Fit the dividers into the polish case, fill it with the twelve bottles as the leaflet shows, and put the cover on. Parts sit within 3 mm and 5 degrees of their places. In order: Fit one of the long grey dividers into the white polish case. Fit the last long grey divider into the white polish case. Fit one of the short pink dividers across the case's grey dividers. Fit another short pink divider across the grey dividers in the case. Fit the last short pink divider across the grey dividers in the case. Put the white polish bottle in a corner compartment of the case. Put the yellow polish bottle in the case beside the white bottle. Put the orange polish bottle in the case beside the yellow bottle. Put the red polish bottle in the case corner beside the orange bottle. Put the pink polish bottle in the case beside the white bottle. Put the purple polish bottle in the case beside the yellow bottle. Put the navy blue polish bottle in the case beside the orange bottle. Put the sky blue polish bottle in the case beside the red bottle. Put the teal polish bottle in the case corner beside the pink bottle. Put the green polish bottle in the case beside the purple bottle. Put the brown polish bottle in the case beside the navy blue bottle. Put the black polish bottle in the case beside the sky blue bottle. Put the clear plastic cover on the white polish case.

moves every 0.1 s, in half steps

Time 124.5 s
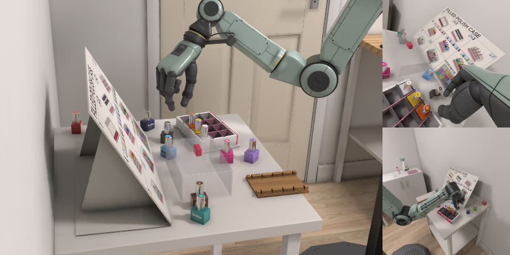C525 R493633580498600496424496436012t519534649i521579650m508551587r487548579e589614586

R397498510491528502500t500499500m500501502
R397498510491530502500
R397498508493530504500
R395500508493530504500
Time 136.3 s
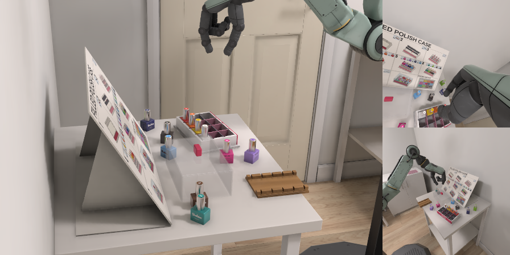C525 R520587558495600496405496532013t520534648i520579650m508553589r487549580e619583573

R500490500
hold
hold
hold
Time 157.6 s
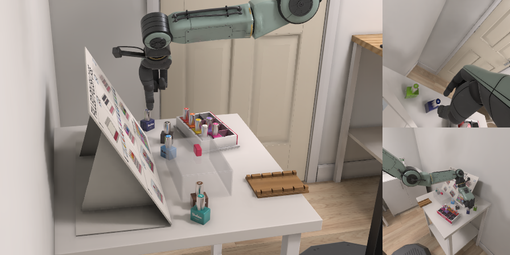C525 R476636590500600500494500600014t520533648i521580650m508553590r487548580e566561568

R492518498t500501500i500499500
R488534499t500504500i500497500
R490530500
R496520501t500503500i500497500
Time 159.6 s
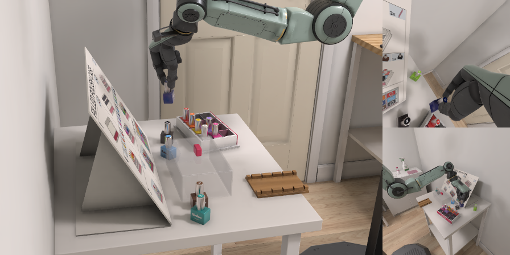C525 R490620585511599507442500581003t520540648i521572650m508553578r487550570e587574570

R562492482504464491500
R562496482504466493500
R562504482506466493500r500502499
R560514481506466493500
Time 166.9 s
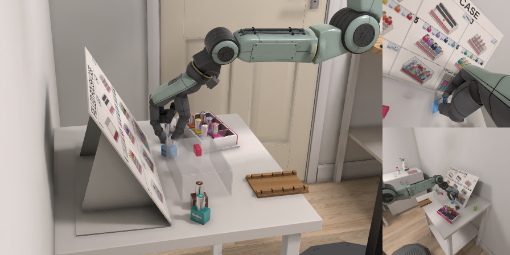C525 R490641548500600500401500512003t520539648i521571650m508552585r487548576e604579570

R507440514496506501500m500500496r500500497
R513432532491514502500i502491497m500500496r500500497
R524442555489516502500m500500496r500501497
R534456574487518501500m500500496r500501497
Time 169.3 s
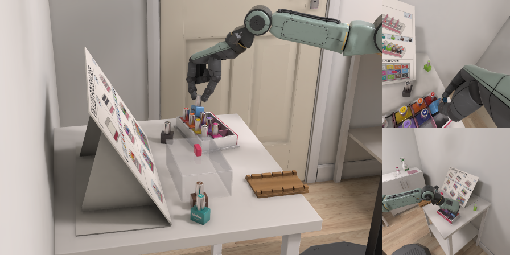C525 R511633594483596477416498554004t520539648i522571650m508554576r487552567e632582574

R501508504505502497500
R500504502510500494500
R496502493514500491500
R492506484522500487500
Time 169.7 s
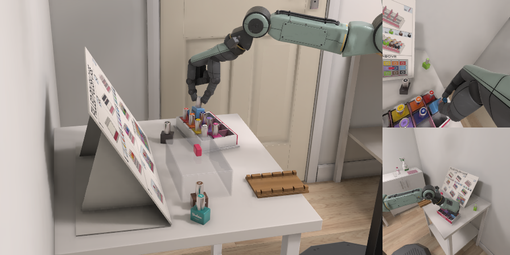C525 R511634595486597482416498555004t520539648i522571650m508554576r487552567e630582575

R488510481526500486500
R490514483524500487500
R495518488513500491500
R499520496
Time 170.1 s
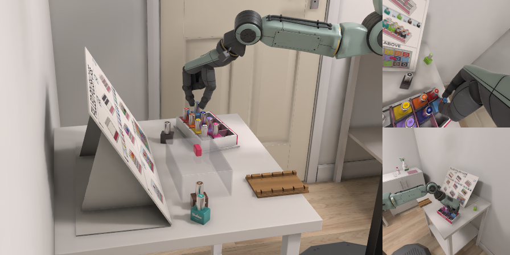C525 R509638592496600500416497555004t521539648i522571650m508554576r487552567e625582575

R500518500
R500514500
hold
R500502500
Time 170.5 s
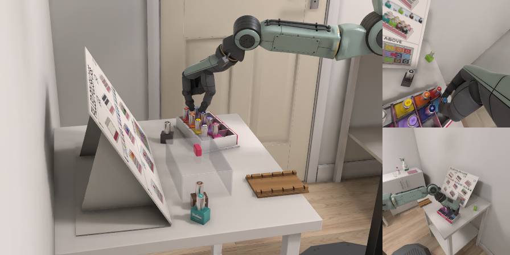C525 R509641592497600499416497554004t521539648i522571650m508554576r487552567e625582575

hold
hold
Rt501506499i500494498
Rt500502499i500498499
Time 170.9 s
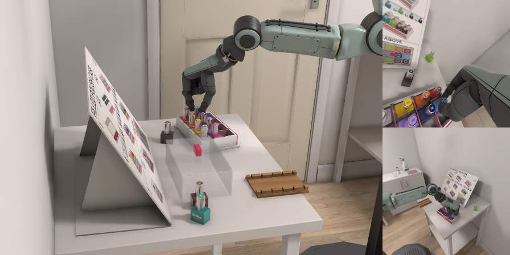C525 R509641592496600499416497554004t521539648i522571650m508554576r487552567e625582575

Rt500499500i501500500
Ri500501500
Rt500499500
Ri499501500
Rt500497500i500503500
Rt500495500i499508500m500499503r500498503
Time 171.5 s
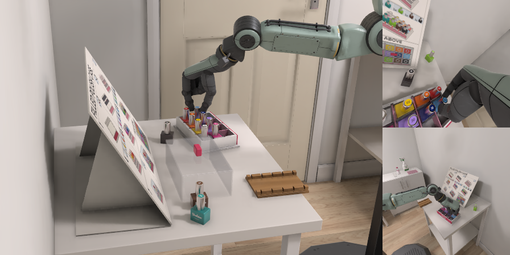C525 R509641592496600499416497554008t520537648i521573650m508554576r487552567e625582575

Ri499506499m500500505r500497507
Rt499498500m500497507r500497508
R498496500t499500500m500499508r500499507
R499478496500498500500m500501505r500500505
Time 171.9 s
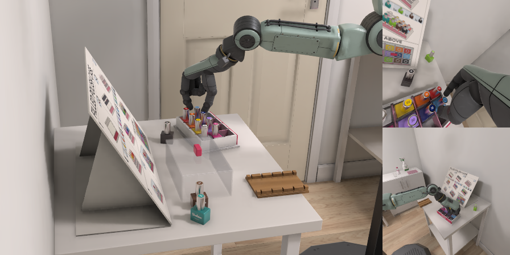C525 R509641592496600499416497554014t520533648i521579650m508551583r487548576e625582575

R500458490500496500500m500502504
R501452463500494500500m500500503r500500502
R500456432500492500500m500500503
R501470410500488498500
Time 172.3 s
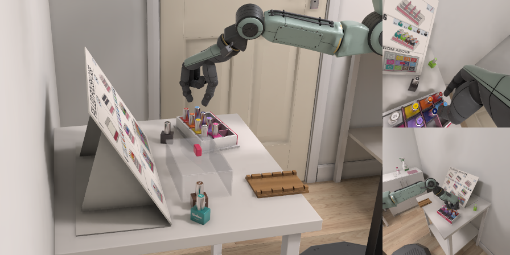C525 R509631583496600499414497551014t519533648i521580650m508552588r487549579e625582575

R499484399500488498500
R498494395500488498500m500500501
R500500397499488498500
R502500398498488500500
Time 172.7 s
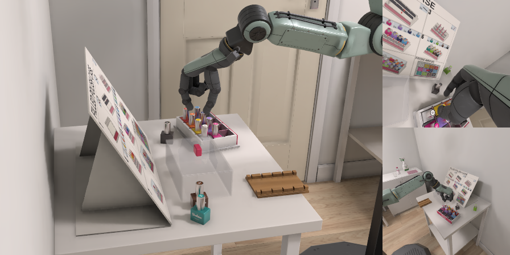C525 R509629561497600500410498543014t519533648i521580650m508552589r487549579e623582574

R500500395498488500500
R500500395499488498500
R500500397499488498500
R500500397498488500500
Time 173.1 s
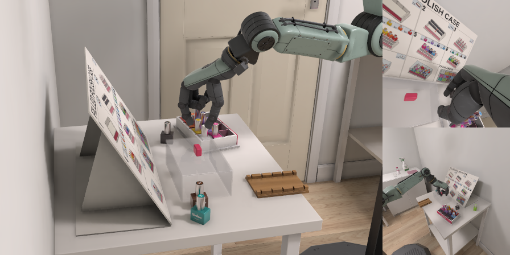C525 R509629538498600500406498534014t519533648i521580650m508552589r487549579e617581570

R500502395498488500500
R500500395499488498500
R500500397499488498500
R500500397500488498500
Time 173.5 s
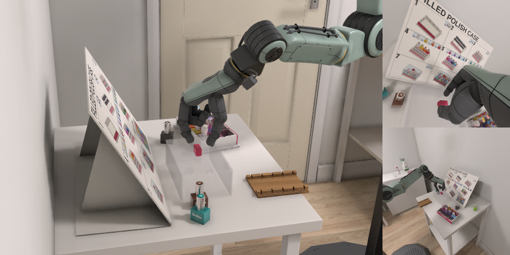C525 R510629514499600500403499526014t519533648i521580650m508552589r487549579e609579562

R500500397500488500500
R500500397498488500500
R501502402498488500500
R500510414498490500500
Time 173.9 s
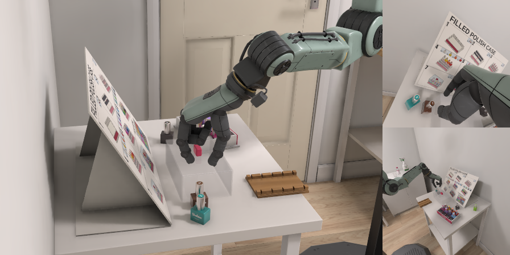C525 R510630491499600501401499517014t519533648i521580650m508552589r487549579e602576551

R500520430499492498500
R499530454498494500500
R499532479498496500500
R501520494
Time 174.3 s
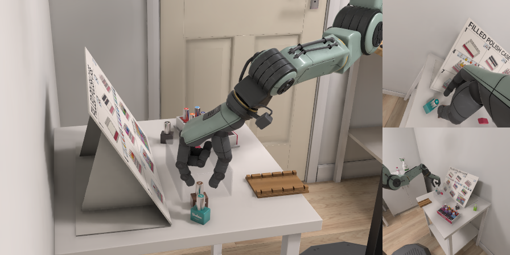C525 R510636480500600501401500512014t519533648i521580650m508552589r487549579e598573544

R500504500
hold
R500500502500498500500
hold
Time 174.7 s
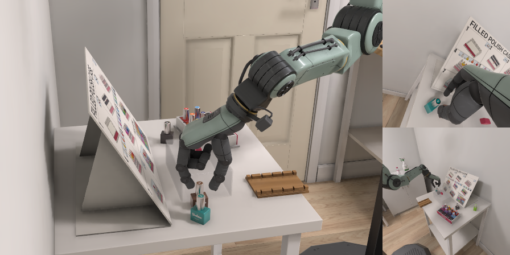C525 R510636480500600500401500512014t519533648i521580650m508552589r487549579e598573544

hold
R499518494t500501500
R498534489t500504500i500497500
R498532491
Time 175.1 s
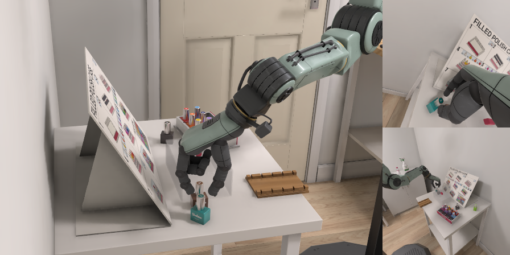C525 R510640479500600500401500511012t519534648i521579650m508552589r487549579e598572543

R499520496t500504500
R500508500t500503500i500497500
Rt500503500
R500500500t500503500i500497500
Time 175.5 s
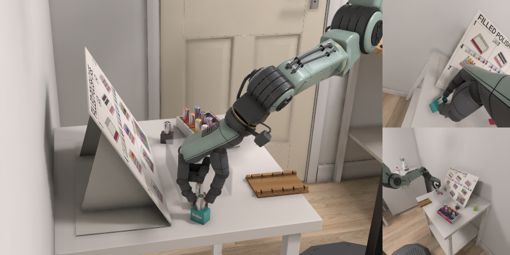C525 R509643479500600500401500511006t520539648i521575650m508552589r487549579e597572542

Rt500503500i500497500
Rt500501500
R500496500i500501500
R500476502t500504499i500497499m500500499r500500499
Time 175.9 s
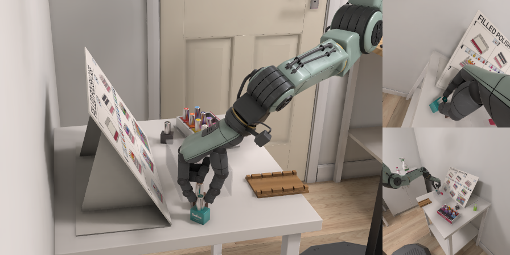C525 R509643478500600500401500511005t520540649i521574650m508552589r487549579e597572542

R500452502t501508498i501493498m500499496r500500496
R501428504502504500500i501492498
R504414511504506501500t500508498m500500496r500500496
R509424539504510499500m500500496r500500497
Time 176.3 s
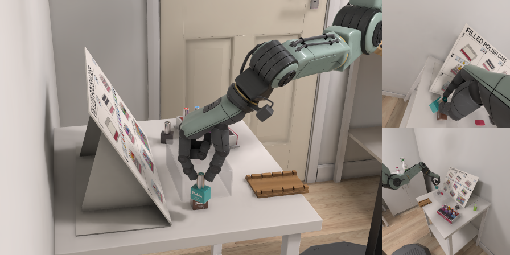C525 R510628480499600501401499514002t520541648i521573650m508552585r487549575e598572543

R514442571506516499500t501508498i501493498m500500496r500500497
R518464591508518500500m500500496r500501497
R522482600511518498500
R523494602511518496500m500500496r500501497
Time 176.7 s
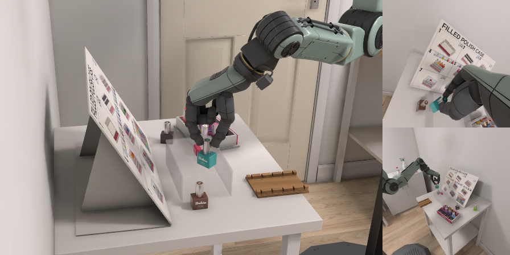C525 R513619498500600506403498526002t520541648i521573650m509552580r487550571e604576551

R521498602511518498500
R521502604511518498500m500501497r500501497
R521502604509518496500
R521502604509518496500
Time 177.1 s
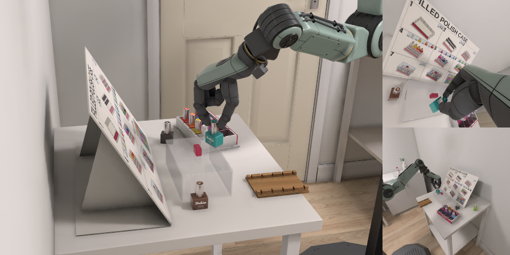C525 R518619521503599512408498538003t520541648i521573650m509553577r487551568e610579561

R521502604511518498500m500501499r500501499
R519502601511518498500
R520504599509516496500
R519508601509516496500
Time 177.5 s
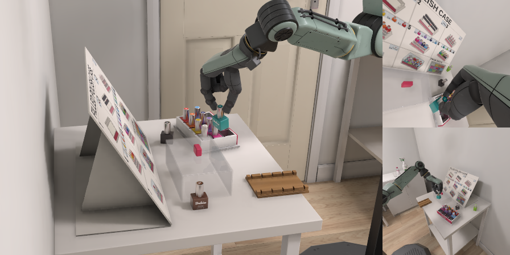C525 R523619543506598517413497550003t520541648i521573650m509554576r487552567e617581569

R520518597509518496500
R517530582509516496500
R512542562509514498500
R506548536506510499500
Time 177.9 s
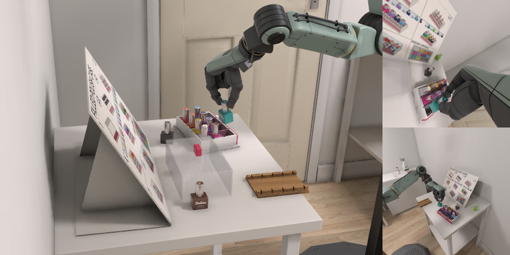C525 R527625562511597521420496560003t520541648i521573650m509554576r487552567e623582573

R503544513504506499500
R501526502
hold
hold
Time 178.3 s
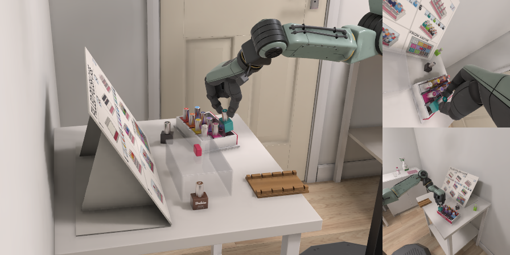C525 R527631564513597523421496562003t520541648i521573650m509554576r487552567e623582573

hold
hold
R500504500502502500500
R502508500502506499500
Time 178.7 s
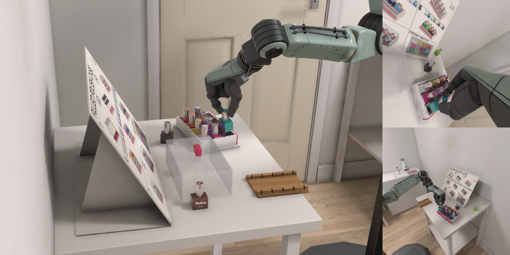C525 R527632564513596523422495562003t520541648i521573650m509554576r487552567e623582573

R502510499
R499510496
R499508496497500503500
R500504498490500506500
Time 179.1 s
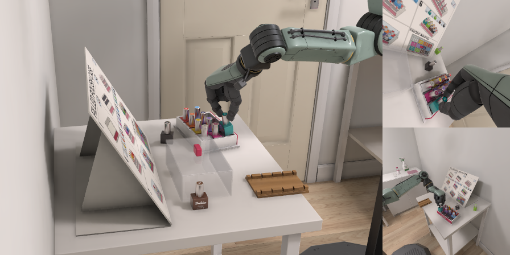C525 R527634563513597523423495564003t520541648i521573650m509554576r487552567e623582573

R506504508484500508500
R508506516476500513500
R512510519474500514500
R512514517478500513500
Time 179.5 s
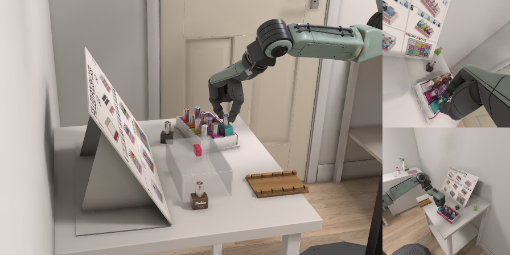C525 R528636565505600507423499564003t520541648i521573650m509554576r487552567e632582577

R507520512487500509500
R501522504
R498518500
R500516500
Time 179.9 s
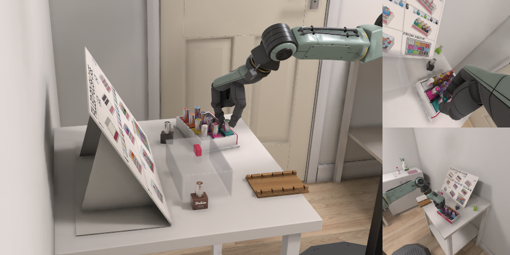C525 R529640566501600501424500564003t520541648i521573650m509554576r487552567e636581578

hold
hold
hold
hold
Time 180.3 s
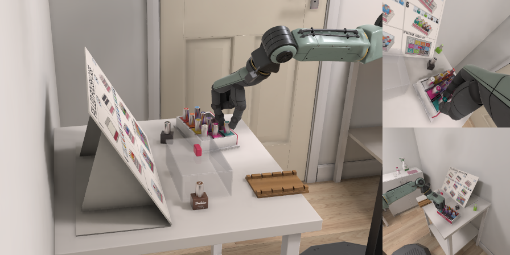C525 R529641567501600501423500564003t520541648i521573650m509554576r487552567e636581578

Rt501506498i501494498
Rt500502500i500498500
Rt500499500i500501500
hold
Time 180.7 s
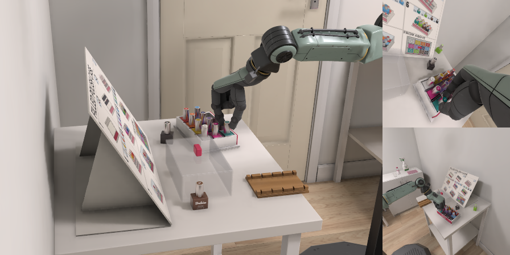C525 R529641567501600501423500564005t519540649i521574650m509554576r487552567e636581578

R500502500t500499500i500501500
Rt500499500i500501500
Rt500497500i499503500
Rt500496500i499504500
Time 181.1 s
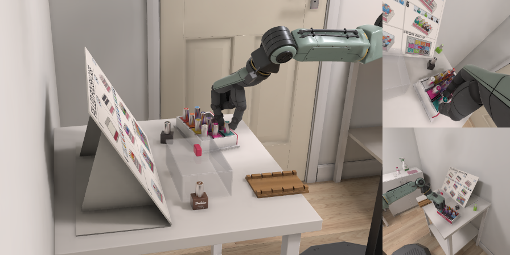C525 R529641567501600501423500564007t519539649i521576650m509554576r487552567e636581578

Rt500495500m500500502r500499503
Ri500501500m500496505r500497507
R498496500m500497506r500497508
R496478501500498500500m499500505r500498507
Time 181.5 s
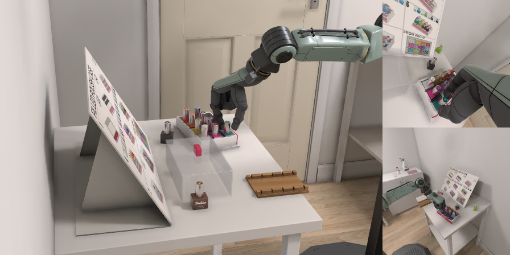C525 R529641567501600501423500564012t519534649i520579650m509551581r487549574e636581578

R488462505500494500500m499500504r500500505
R460462513500488500500m500500503r500500504
R429472522500484500500m500500503
R409486528500482500500m500500503
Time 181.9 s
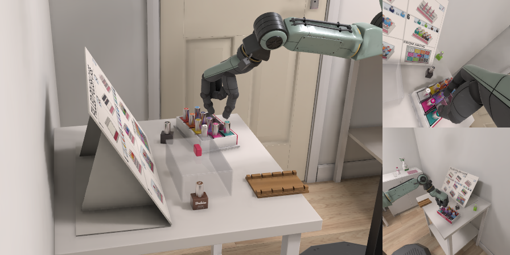C525 R520633569501600501418500558012t519534649i521579650m508551585r487548579e630582576

R404496531500480500500m500500503
R402498532500478502500m500500503
R404498533500478502500m500501502
R404498533500480502500
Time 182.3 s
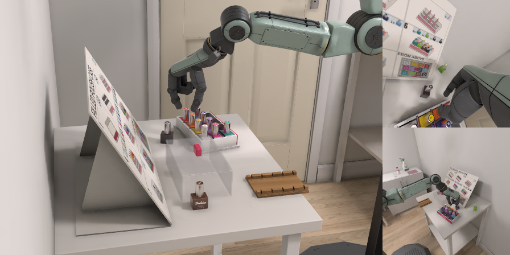C525 R499633576501600501410500544012t519534649i521579650m508551588r487548580e613581574

R404500533500480502500m500501501
R402500530500480502500
R402500530500480502500
R404500531500480502500
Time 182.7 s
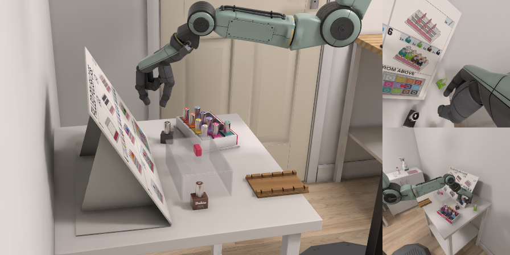C525 R477633583501600501404501529013t519534649i521579650m508552589r487548580e593576576

R409500530500480502500
R418500526500482502500
R429502522500484502500
R451514515500488502500
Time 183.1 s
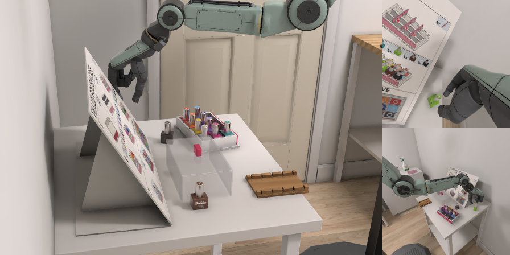C525 R459633590501600500401501515013t519534649i521579650m508552589r487548580e574567581

R473522508500492502500
R491516502
hold
R500502498
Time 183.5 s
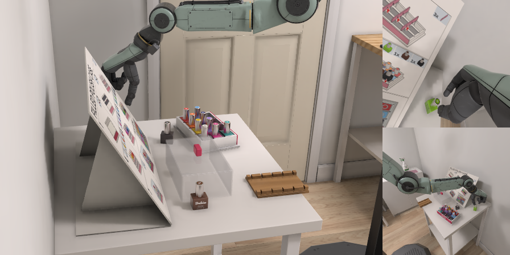C525 R455636591500600500401500512013t519534649i521579650m508552589r487548580e570564582

R500502498
hold
hold
hold
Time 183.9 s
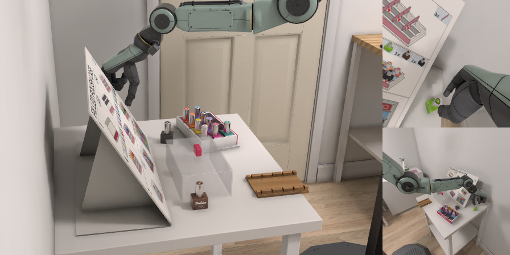C525 R455636591500600500401500512013t519534649i521579650m508552589r487548580e570564582

R500518492t500502500i500499500
R497534485t500505500i500496500
R498532489i500496500
R499518498t500504500i500495500
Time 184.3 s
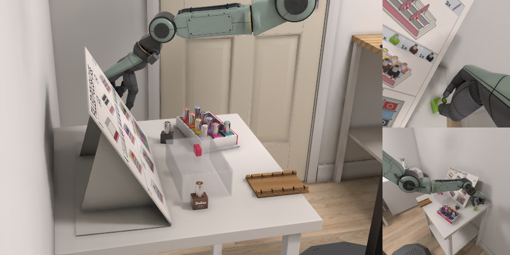C525 R455642589500600500401500512007t519538649i521575650m508552589r487548580e568563581

R500508500t500504500i500495500
Rt500504500i500495500
Rt500501500i500499500
Rt501505498i501495498m500500499r500500499
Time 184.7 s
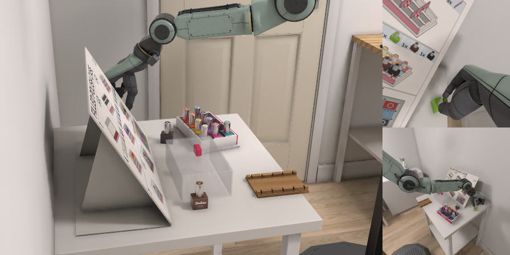C525 R455643589500600500401500512004t519539649i521573651m508552589r487548580e568563581

Rt501509497i501491497m500500496r500500496
R500498500
R502478500500494502500t501509498m500500496r500500496
R508456500501486504500m500500496r500500497
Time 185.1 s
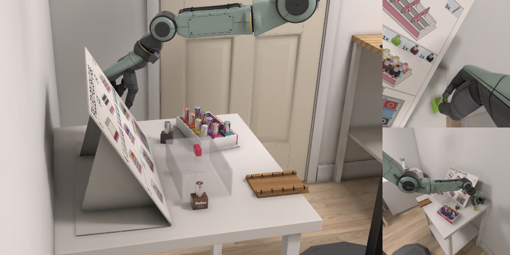C525 R455640589499600500400499508003t519540649i521572650m508552584r487548575e569563582

R523444497501476504500m500500496r500500497
R543442494501468506500m500500496r500501497
R558448491498466508500
R568462490499466506500m500500496r500501497
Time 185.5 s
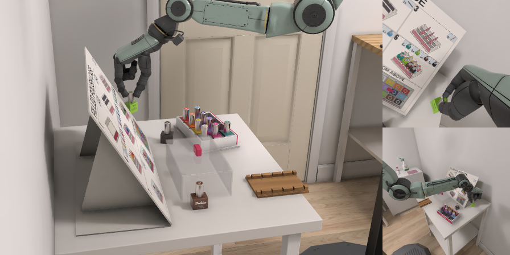C525 R465628587493600500401493485003t519540649i521572650m508552580r487549571e581570583

R575472489499466506500
R576480491497464505500m500501497r500501497
R578488490497464505500
R578492490497466505500
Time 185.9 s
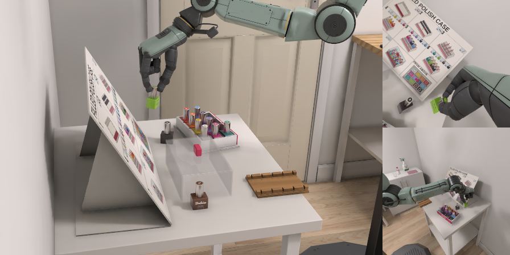C525 R482623585488599497409488460003t519540649i521572650m508553576r487550568e596577583

R578494490497466505500m500501499r500502499
R578496490495464505500
R578500490495464505500
R578500490495464503500
